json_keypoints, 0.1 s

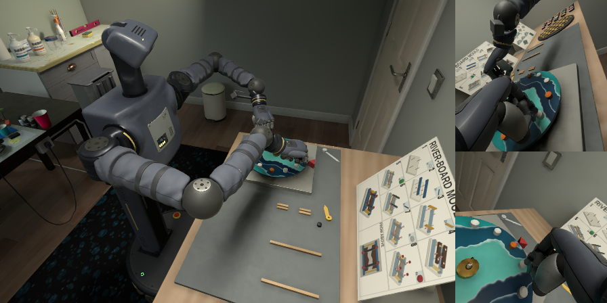R 589 124 88, 17 19 -97, 85 46 25, 0, tips 21 44 80, 18 48 125, 6 44 74, -10 40 66, -22 39 60. L 424 228 87, 8 -28 -96, -48 83 -29, 0, tips 21 -45 80, 17 -47 124, 6 -44 74, -10 -40 66, -22 -39 60. Base. Camera 609 -623 742, -28 72 -64, 95 32 -5
{"right": {"points": [568.4, 100.7, 204.4, 580.8, 119.3, 86.0, 597.8, 128.5, 91.0], "thumb": [20.8, 44.4, 80.4], "index": [17.5, 47.9, 124.6], "middle": [6.2, 43.7, 74.2], "ring": [-9.5, 40.0, 66.0], "little": [-22.0, 38.8, 59.6]}, "left": {"points": [414.3, 261.5, 201.3, 419.3, 236.0, 83.7, 428.8, 219.3, 89.5], "thumb": [21.3, -44.5, 80.1], "index": [17.2, -47.5, 124.4], "middle": [6.2, -43.8, 74.2], "ring": [-10.1, -40.1, 65.8], "little": [-22.1, -38.6, 59.9]}, "base": [0.0, 0.0, 0.000]}

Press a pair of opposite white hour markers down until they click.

{"right": {"points": [563.9, 98.4, 202.4, 580.1, 119.3, 84.9, 596.8, 128.8, 90.6], "thumb": [20.7, 44.6, 80.4], "index": [17.1, 47.7, 124.2], "middle": [6.2, 43.4, 74.3], "ring": [-9.5, 40.0, 65.9], "little": [-22.1, 38.8, 60.1]}, "left": {"points": [414.6, 262.1, 201.5, 419.6, 236.6, 83.9, 429.1, 219.9, 89.6], "thumb": [21.2, -44.6, 80.5], "index": [17.2, -47.1, 124.4], "middle": [6.2, -43.8, 74.1], "ring": [-10.2, -40.1, 65.7], "little": [-21.7, -38.6, 59.9]}}
